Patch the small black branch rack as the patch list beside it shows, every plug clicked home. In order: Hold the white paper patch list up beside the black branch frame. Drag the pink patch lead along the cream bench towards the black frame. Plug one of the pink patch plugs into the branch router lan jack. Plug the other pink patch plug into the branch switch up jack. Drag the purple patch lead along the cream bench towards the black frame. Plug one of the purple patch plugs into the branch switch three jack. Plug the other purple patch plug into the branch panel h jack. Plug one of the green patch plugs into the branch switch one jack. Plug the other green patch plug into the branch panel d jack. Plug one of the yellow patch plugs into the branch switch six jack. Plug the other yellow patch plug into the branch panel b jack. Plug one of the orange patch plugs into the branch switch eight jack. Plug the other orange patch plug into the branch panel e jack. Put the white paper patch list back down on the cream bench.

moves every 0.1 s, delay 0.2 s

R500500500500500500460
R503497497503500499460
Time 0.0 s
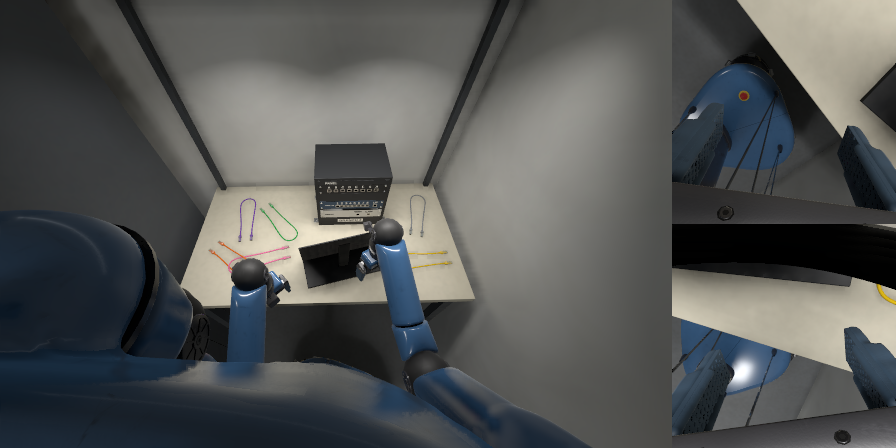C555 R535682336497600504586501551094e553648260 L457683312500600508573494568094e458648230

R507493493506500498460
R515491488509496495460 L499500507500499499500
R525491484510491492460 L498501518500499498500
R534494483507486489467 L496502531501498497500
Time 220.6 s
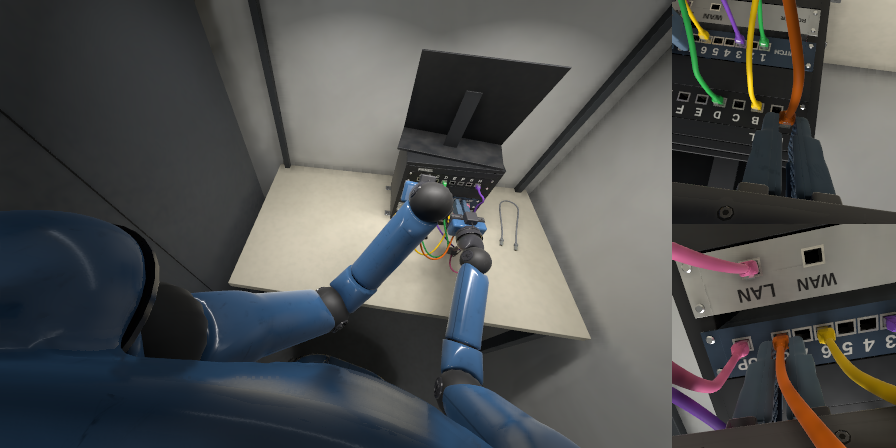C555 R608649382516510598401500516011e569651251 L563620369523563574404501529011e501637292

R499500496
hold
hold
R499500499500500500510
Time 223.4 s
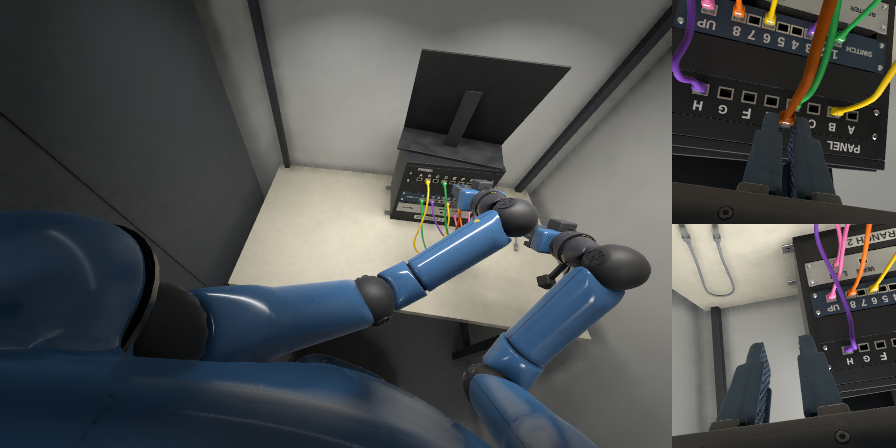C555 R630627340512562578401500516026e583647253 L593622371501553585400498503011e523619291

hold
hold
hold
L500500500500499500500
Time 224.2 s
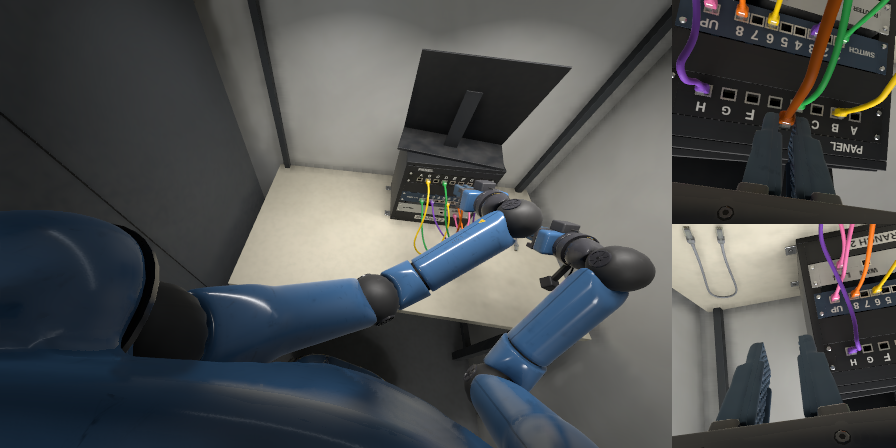C555 R630627340512562578401500515026e584647253 L593622371501553585400498502011e524618291

L501506506504498500500
L503512513508495500500
L503513515509494500500
L503511514508495500500
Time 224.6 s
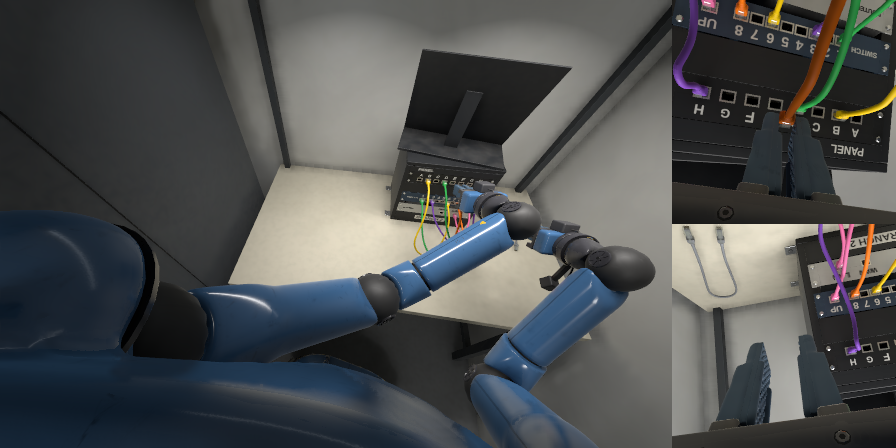C555 R630627340512562578401500515026e584647253 L594625374497548588400498498011e525617291

L503507511505497500500
L501503509
L501500508
L501500508
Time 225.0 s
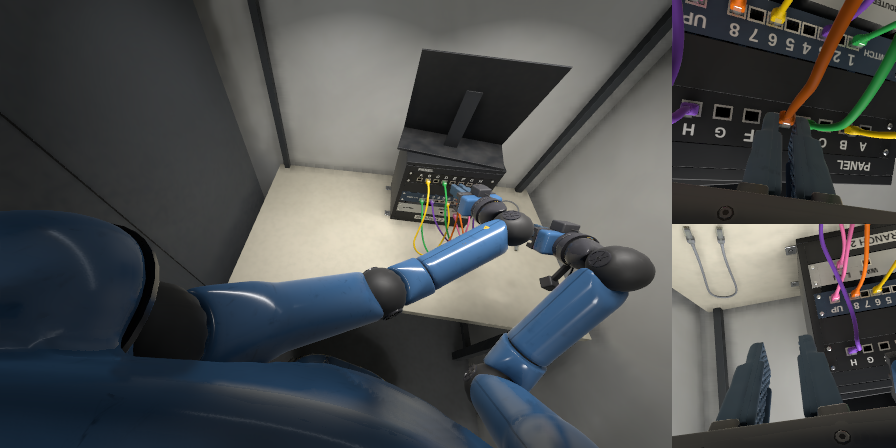C555 R630627340512562578401500515026e584647253 L595628379492540591400498493011e527613293

L500499506
L500499504
L502500502
L503501501
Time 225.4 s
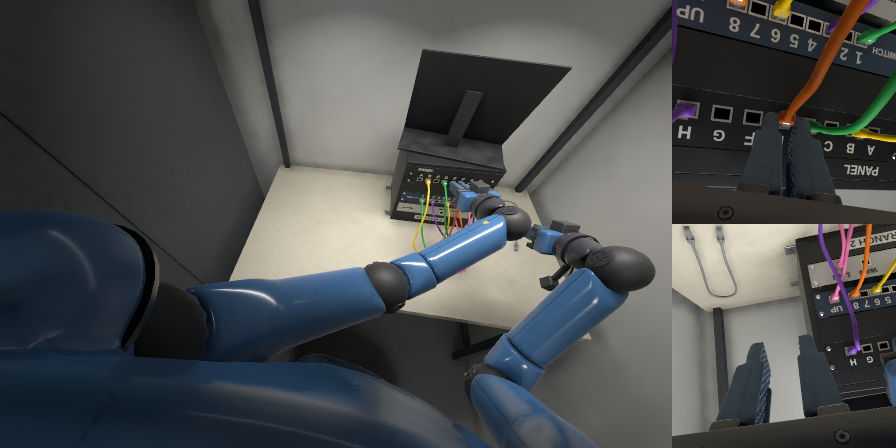C555 R630627340512562578401500515026e584647253 L596629381492541591400498493011e528611295

R500500501 L503502501499501500500
L503502501497500500500
L503500502492501500500
L502498502487503500500
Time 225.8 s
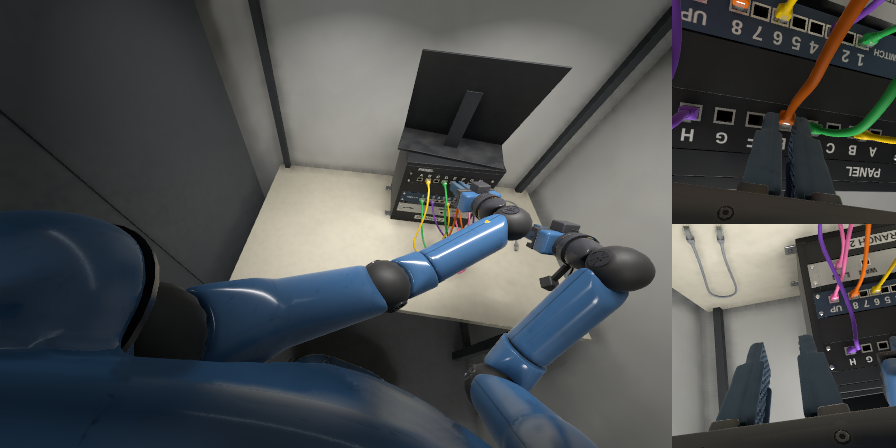C555 R630627340512562578401500515026e584647253 L597629381492544589400497492011e529609295

L502497503484504500500
L502497503485505499500
L501497503489507497500
L501498503494509494500
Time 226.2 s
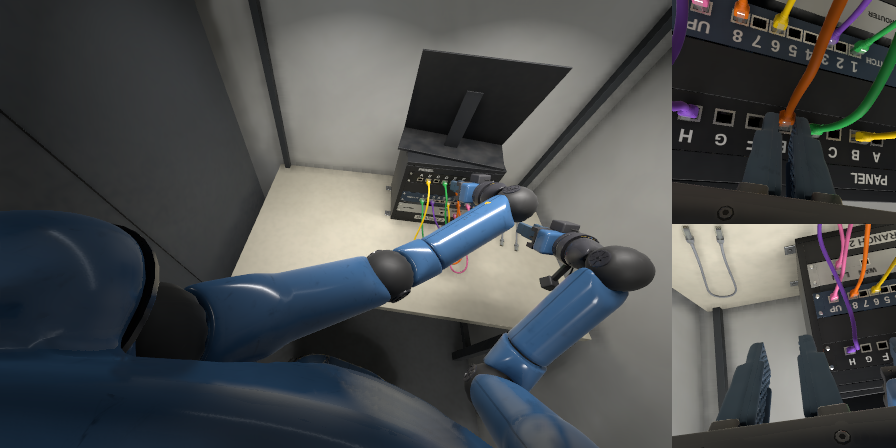C555 R630627340512562578401500515026e584647253 L596628382495562578400496497011e529605300

L500499502499510493500
L500499501501509494500
L500499501503508499500
L500499501504506503500
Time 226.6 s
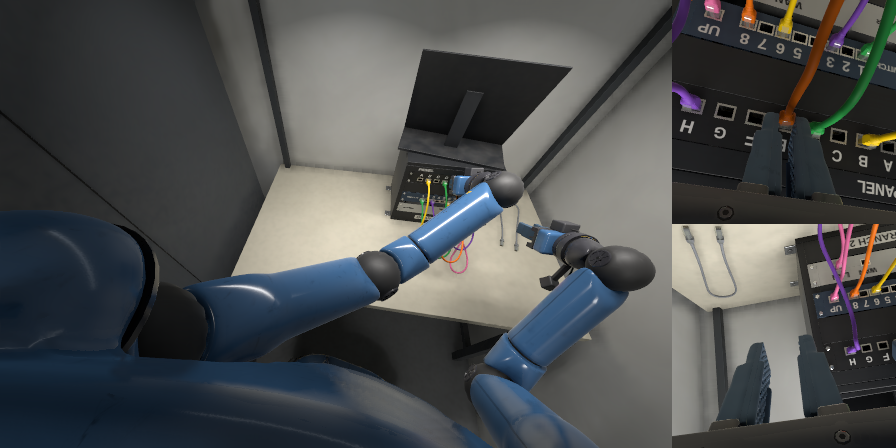C555 R630627340512562578401500515026e584647253 L596628383511565575401505510011e523613300

L500499501503503503500
hold
hold
L500498499509500499500
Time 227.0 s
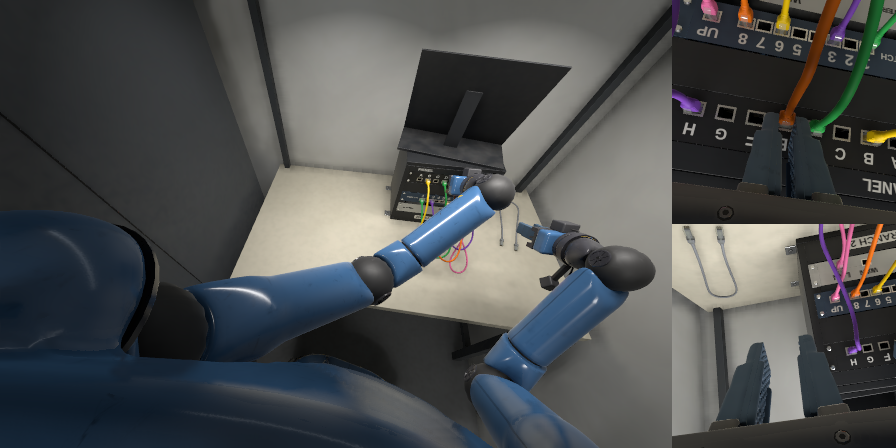C555 R630627340512562578401500515026e584647253 L595628383513563577401501516011e522615300

L500497499517500497500
L500496499520500496500
L500495499520500497500
L500496499520500497500
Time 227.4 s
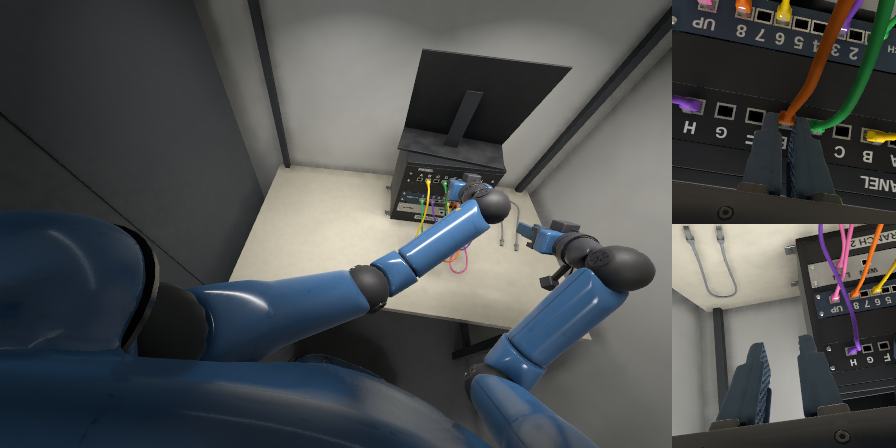C555 R630627340512562578401500515026e584647253 L595628383515546588401501516011e519622295

L500497500520500496500
L500498500519500497500
L500498501516500498500
L501499503508501499500
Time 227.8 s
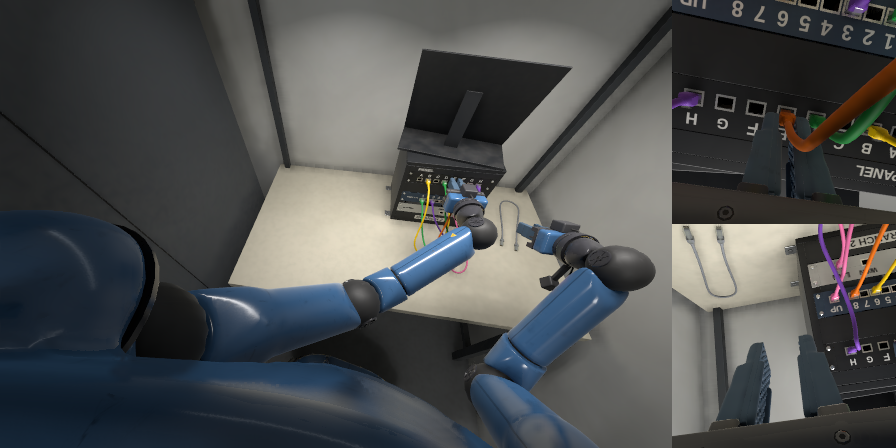C555 R630627340512562578401500515026e584647253 L595627383515517597401501516011e515627291

L501500504501501500500
L501500504
L501500504
L501499504
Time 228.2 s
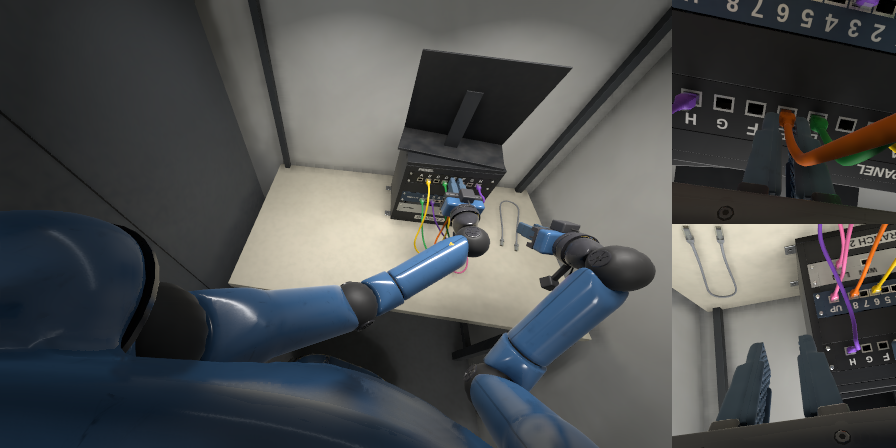C555 R630627340512562578401500515026e584647254 L596627384516511598401500516011e515628291

hold
hold
L500499499
L500499495
hold
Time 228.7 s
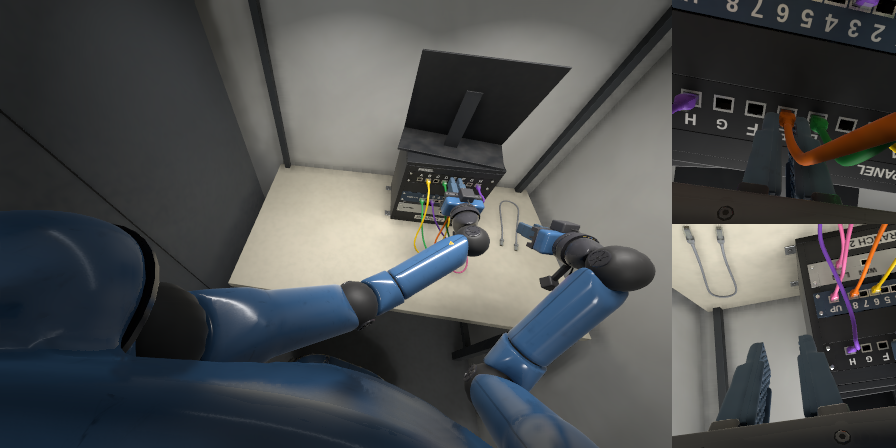C555 R630627340512562578401500515026e584647253 L596627384516511598401500516011e515628291

L499499495
hold
hold
L500499498499500500510
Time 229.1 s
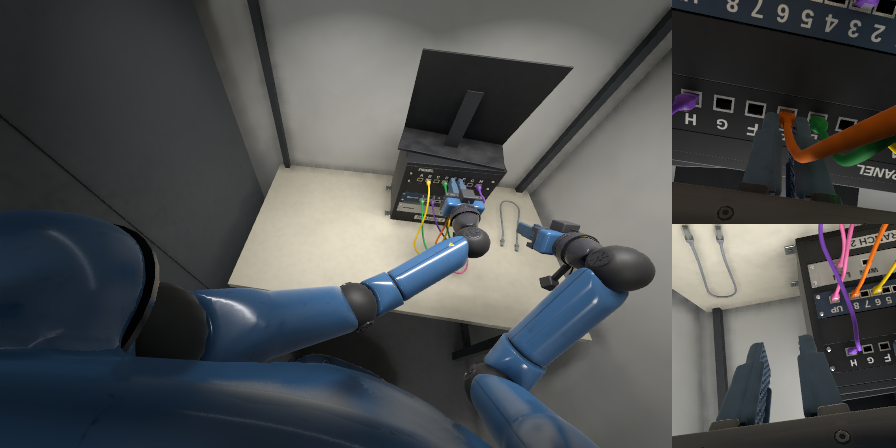C555 R630627340512562578401500515026e584647253 L595627383516511598401500516011e514628290

L500499499499500500507
L500498497
L499498494498500500500
L497497490494500501500
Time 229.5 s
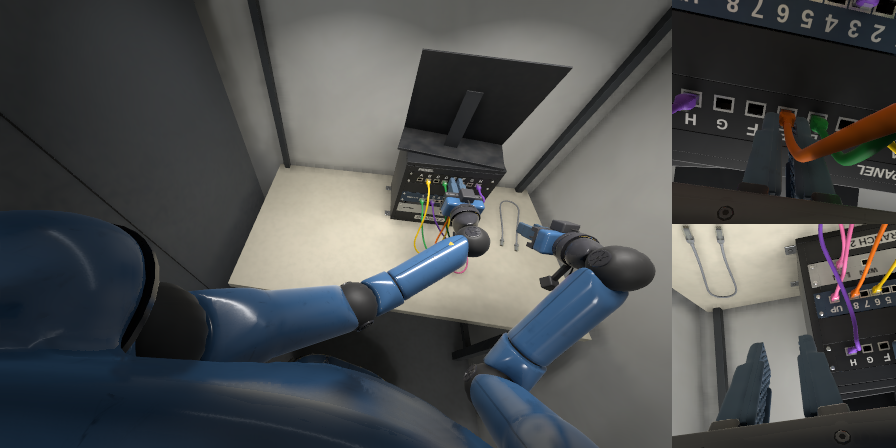C555 R630627340512562578401500515026e584647253 L596627383516511598401501517020e515628290

L496495486490500502503
L496490483486499503500
L497484482484500503500
L498478481485500503500
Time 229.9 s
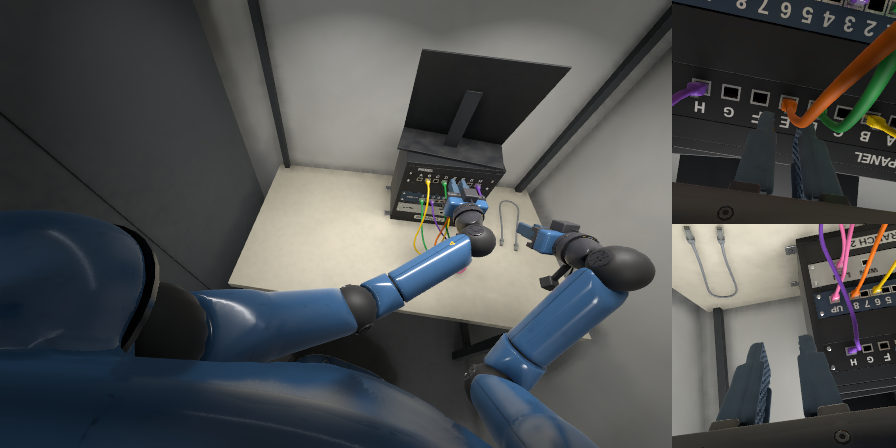C555 R630627340512562578401500515026e584647253 L594624377515525595401500516018e515628289

L498476482487500503500
L498479486490500502500
L498485491493500501500
L499493496
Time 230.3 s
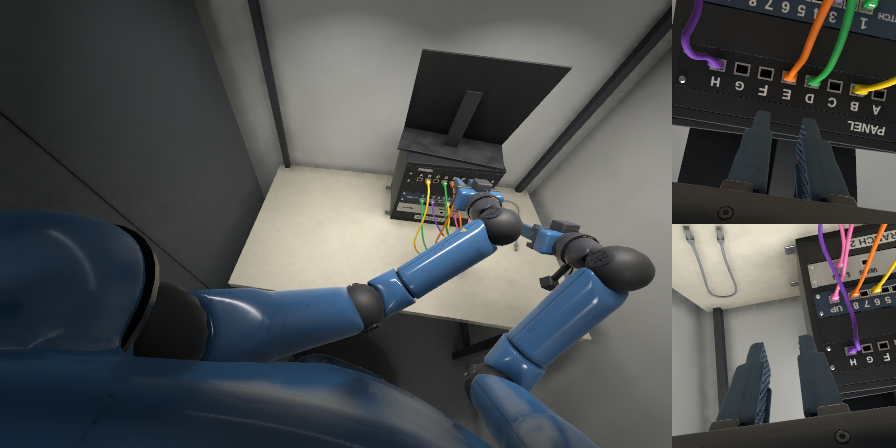C555 R630627340512562578401500515026e584647253 L593614370515544588401500517024e519624289

hold
hold
R499499498 L493497503499503501526
R497499495 L485494506498507503500
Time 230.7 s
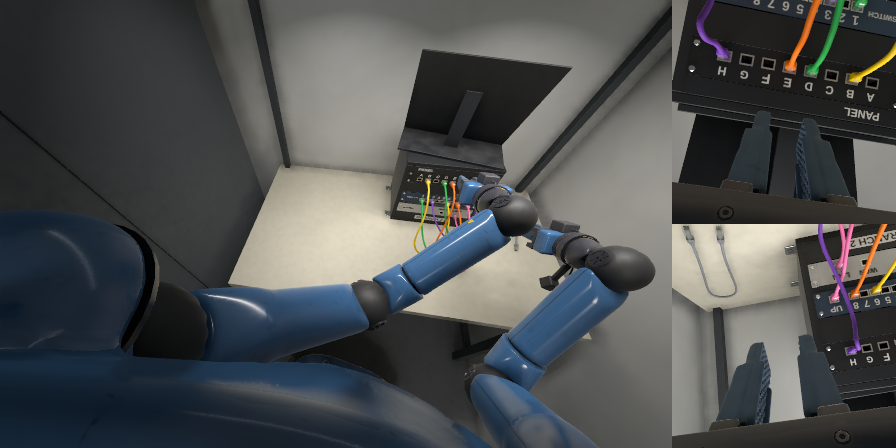C555 R630627340512562578401500515026e584647253 L593612369515547587401500517024e520623289

R494500492 L474491511498511506500
R492500490 L466489514497515508500
R491499489 L461487516497517509500
R492500488 L461487516498518510500
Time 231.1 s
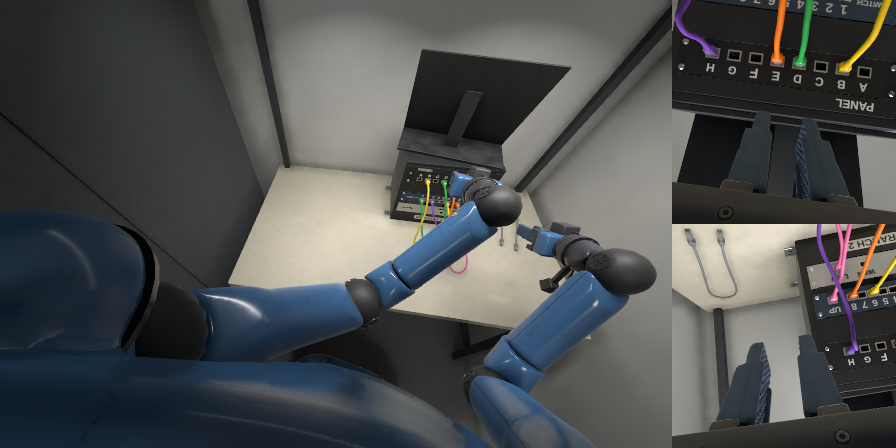C555 R628627337512562578401500515026e582648251 L583609373525552582406493533035e513627294

R492500488 L462487516499518510500
R493500488 L462487516499518510500
R493500488 L462487515500518510500
R493500489 L464487514501518509500
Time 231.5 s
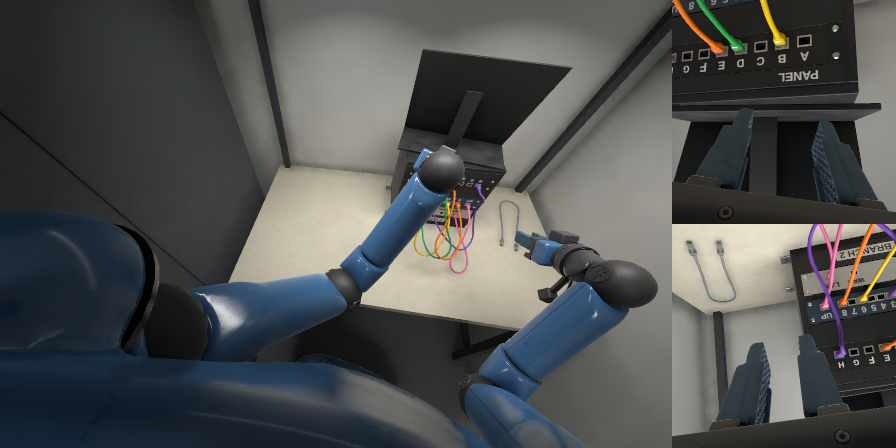C555 R625627333512561578401500515026e579650247 L568604379537557573418482555050e504629303

R494500492 L472490511501514507500
R496500494 L481494508500509505500
L491497504500504503500
L499499501500501501500
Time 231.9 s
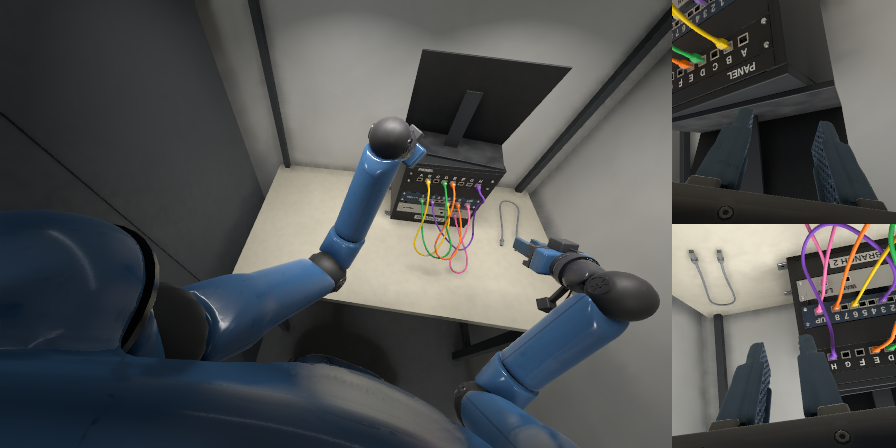C555 R622627328512562578401500515026e577651245 L554599385546562564437472572050e498628312

hold
hold
R499499500 L499499500
R499496500e500497500 L499496500e500497500
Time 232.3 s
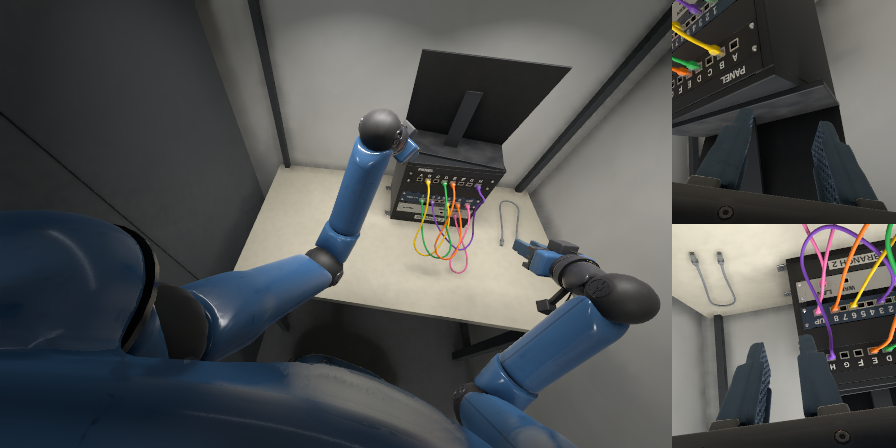C555 R622627328512562578401500515026e577651245 L552599386546563563439471574050e497627313

R500490500e500491500 L500491500e500491500
R500485500e500485500 L500485499e500485499
R500480499e500481501 L500480499e500481500
R500475499e503479503 L500475499e501478502
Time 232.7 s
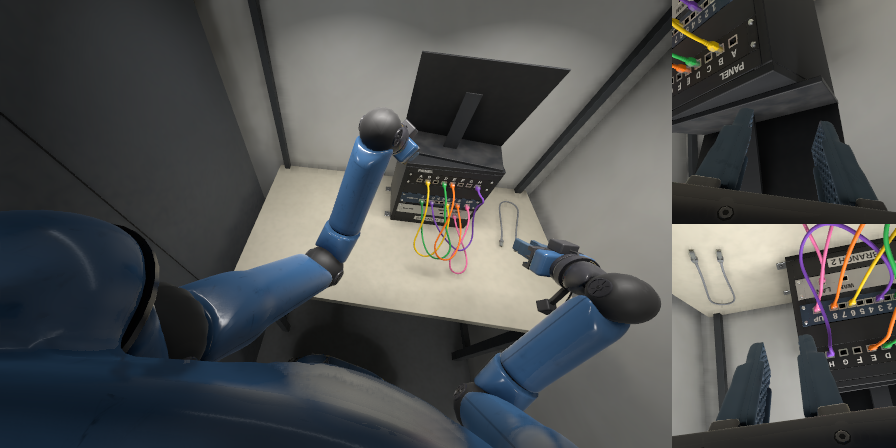C555 R622627328512562578401500515026e577651245 L552598386546563563439472574050e497627313

R500476500e503479503 L500476500e501478502
R500479500e500480501 L500480500e500480500
R500479500e500480500 L500480500e500480500
R500479500e500480500 L500479500e500479500
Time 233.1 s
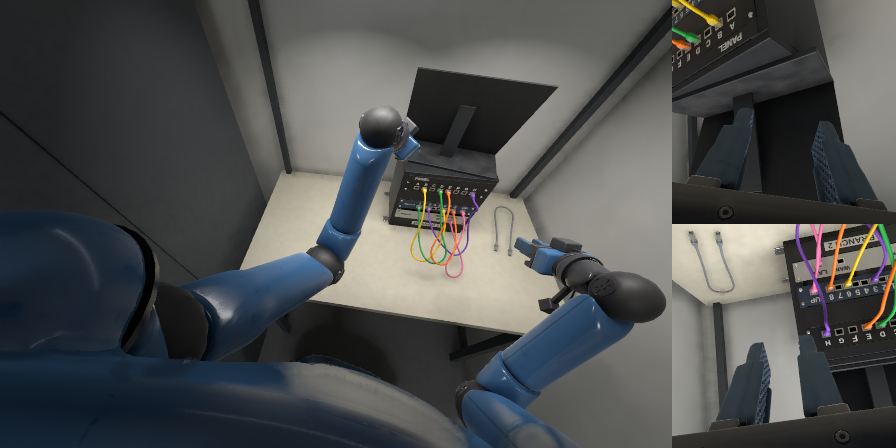C555 R622625328512562578401500515026e578649246 L552597386546563563439472574050e498625314

R499480500e500480500 L500479499e500480500
R499482500e499481499 L499481499e499481500
R500481499e499481499 L499481500e499481500
R500480500e500480500 L500481500e500481500
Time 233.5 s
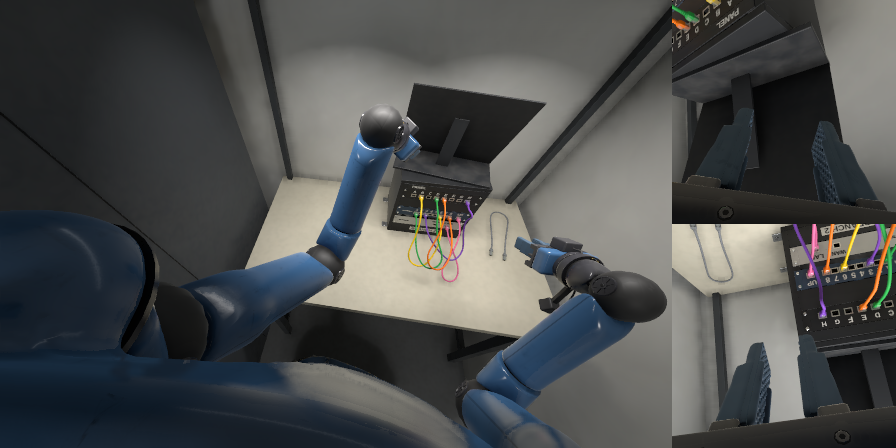C555 R622625328512562578401500515026e578650246 L552597386546563563439472574050e498626314

R500481500e500480500 L500481500e500481499
R500481500e499480500 L500481500e500481500
R500480500e500480500 L500479500e500480500
R500479500e500480500 L500479500e500480500
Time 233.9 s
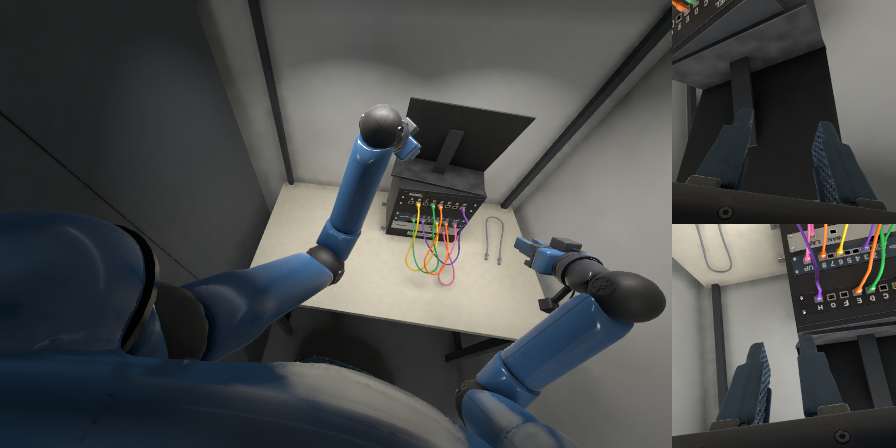C555 R622626328512562578401500515026e578649246 L552597386546563563439472574050e498625314

R500481499e499480499 L500481499e499481499
R500485499e496481496 L500485499e498484497
R500491500e496487497 L500491500e498489497
hold
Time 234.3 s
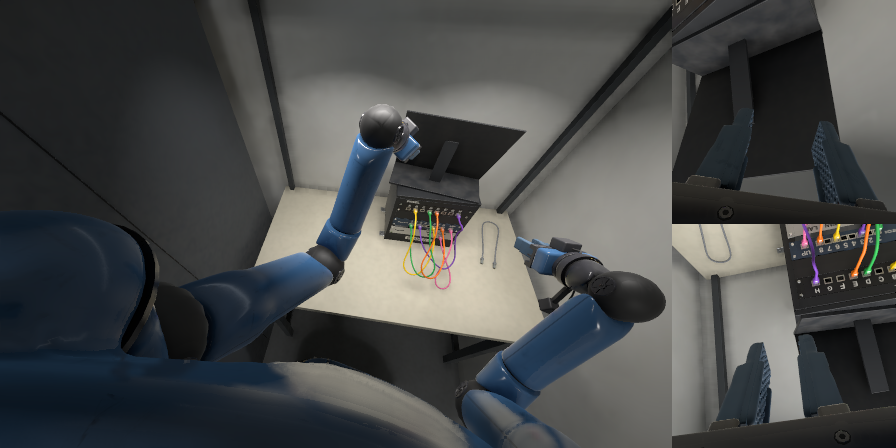C555 R622626328512562578401500515026e577649245 L552597386546563563439472574050e497626313

hold
hold
hold
hold
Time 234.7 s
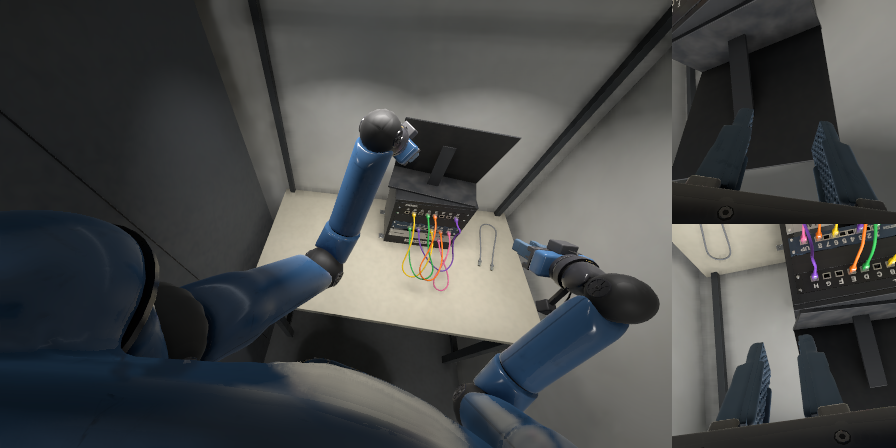C555 R622627328512562578401500515026e577651245 L552599386546563563439472574050e497627313

R499499499 B500499498
B497492488
L500499499 B493481471
B490471457
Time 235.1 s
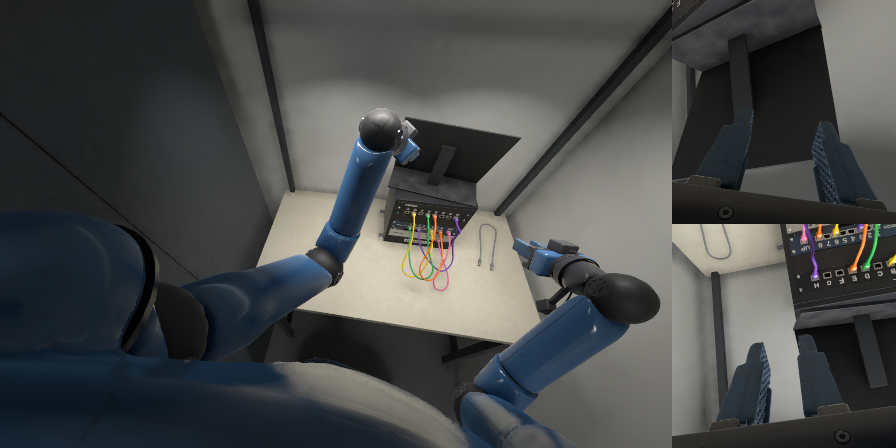C555 R622627328512562578401501515026e578651244 L553599386547563563439472574050e498627312

B488466448
B487465447
B488469453
B492478465
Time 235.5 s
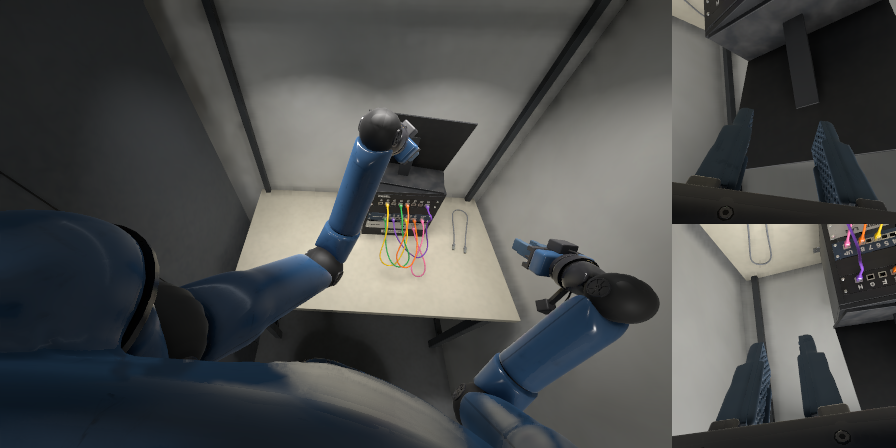C555 R622627328512562578401500515026e579651241 L552599385547563562439472574050e501627311

B496490482
hold
hold
hold
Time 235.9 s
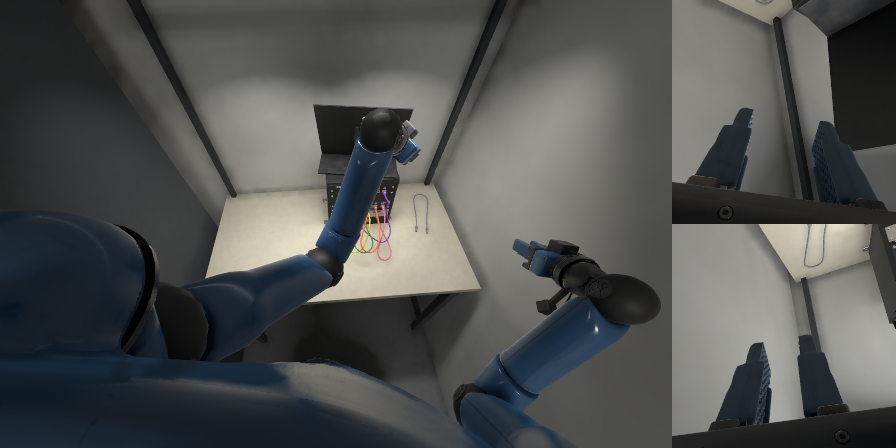C554 R622627328512561578401500515026e575651246 L552598386546563563439471573050e496627314

hold
hold
hold
hold
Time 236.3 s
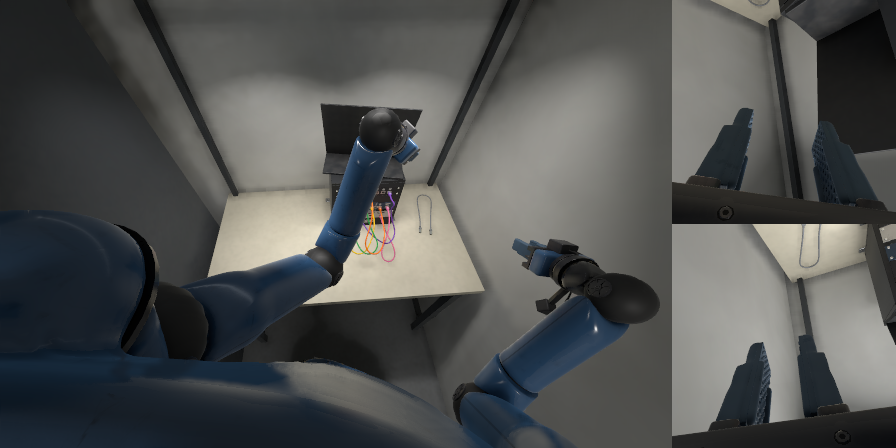C555 R622627327512562578401501515026e578651243 L553599385547563563439472574050e498627312

hold
hold
R497500502 L496501503
R499506502500501500500 L494500504499504502500
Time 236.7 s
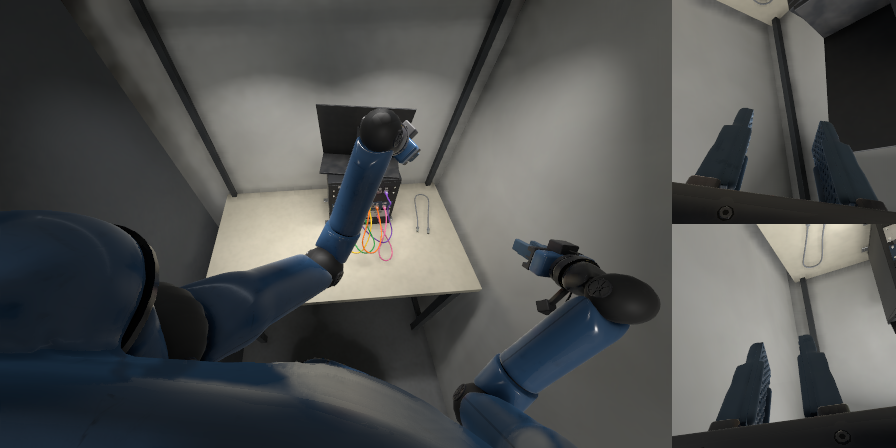C555 R622627328512562578401500515026e577651245 L552599386546563563439471574050e497627313

R499514503500502500500 L490501504499508504500
R497526509500503500500 L480507501498514506500
R494534515501504500500 L471513499497520508500
R492537518500503500500 L467509510497522509500
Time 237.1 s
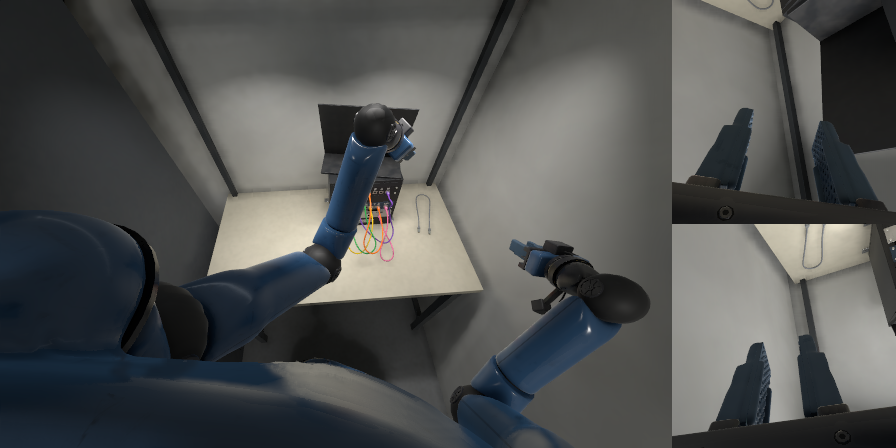C555 R621634330514562577402500518026e572652242 L547600387550567555450470581050e492627317

R492535519500503500500 L468501522498521509500
R494530516 L474491534499517509500
R497525511500501500500 L481483542499514508500
R499521508500501500500 L486478544500512508500
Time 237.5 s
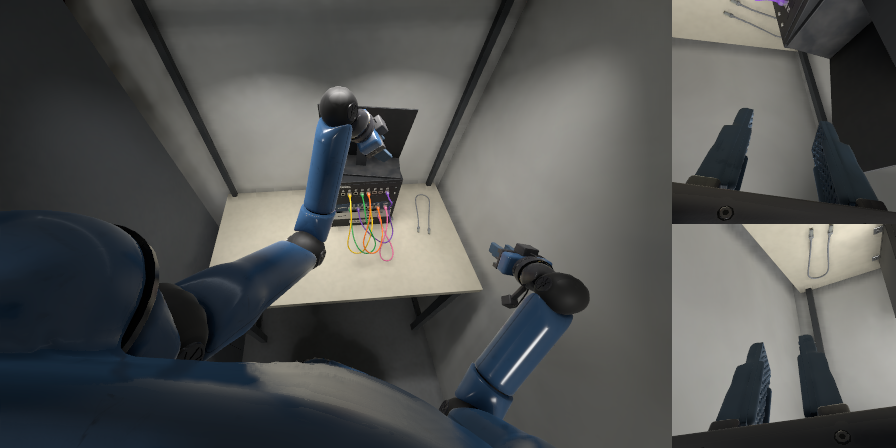C555 R619648337517562577402500522026e567653237 L535602393555574538479468592050e484620328

R499517507500502500500 L487477543501510507500
R498514506 L487476543501508506500
R497512505500501500500 L487477542501507506500
R497509503 L489482533501505505500
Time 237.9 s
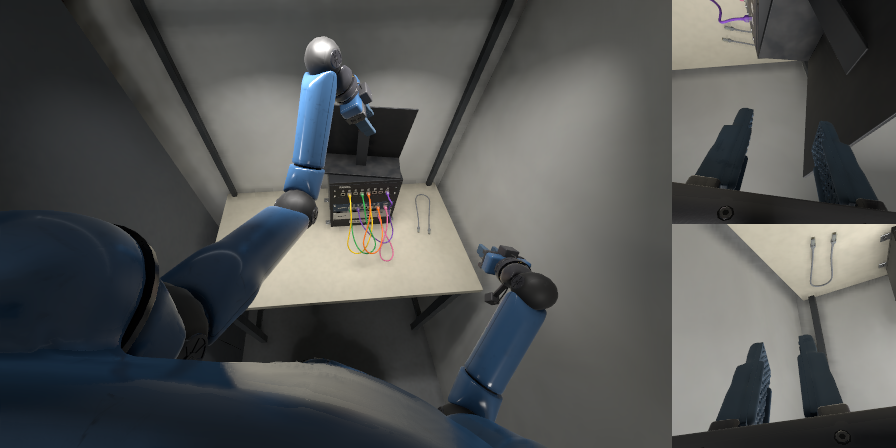C555 R617658342519562576403500524026e565653236 L527591416552581527502467594050e480598343

R498507502 L493488523501503503500
L498493511
L501497503501500501500
hold
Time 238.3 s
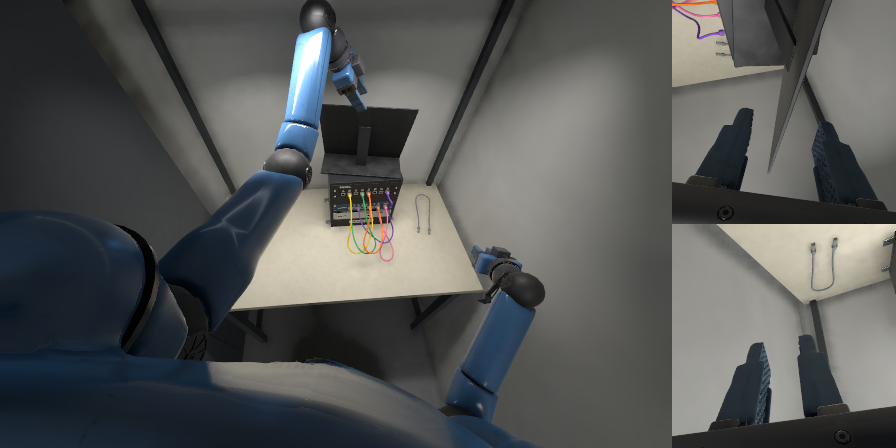C555 R617661343520562576403500525026e565653235 L524586426549583524509467594050e480582348

hold
hold
hold
hold
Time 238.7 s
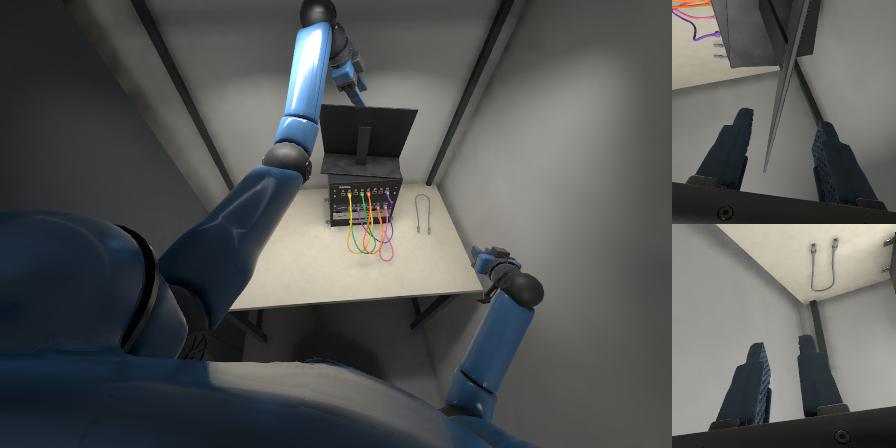C555 R617661343520562576403500525026e564653235 L524586427549584525509466594050e479582348

hold
L500499499
hold
R500499499
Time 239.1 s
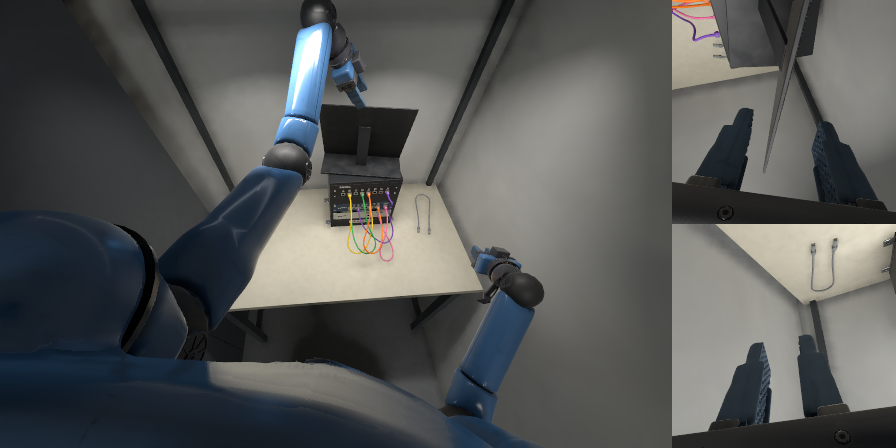C555 R617661343520562576403500525026e565653235 L524586426549584525509466594050e480582348

hold
L501502500500500500490
R500500500 L504506502
L509512503
L512517504
